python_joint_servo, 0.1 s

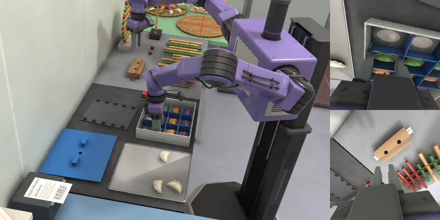R joints 153 82 31 107 61 112 -145, 440 -440 162, 0 0 -100, -77 -64 0, 18. L joints 116 6 50 97 -38 -69 66, 424 6 37, -11 4 -99, -37 -93 0, 50. Torso joints 684. Base. Camera 726 1117 926, -23 -79 -57, -97 22 9
right.servo_j([2.672, 1.435, 0.543, 1.866, 1.067, 1.957, -2.539])
right.gripper.move(0.018)
left.servo_j([2.025, 0.110, 0.880, 1.697, -0.660, -1.201, 1.160])
left.gripper.move(0.050)
torso.move(0.684)
base.move(0.000, 0.000, 0.000)

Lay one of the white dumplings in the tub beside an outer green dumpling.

right.servo_j([2.675, 1.434, 0.544, 1.866, 1.066, 1.961, -2.541])
left.servo_j([2.109, 0.160, 0.913, 1.742, -0.592, -1.271, 1.167])
torso.move(0.683)
